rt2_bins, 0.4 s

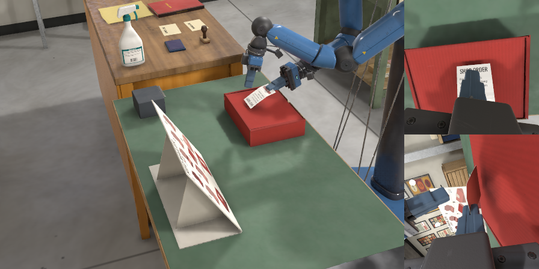R 474 -133 128, 96 0 -27, -27 5 -96, 0. L 562 -149 167, 23 -4 -97, -46 -88 -7, 0. Base. Camera 1460 1325 1094, -35 -75 -55, -89 46 -6

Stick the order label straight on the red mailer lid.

0 120 130 99 128 128 128 254 124 125 95 131 147 128 255 128 128 128
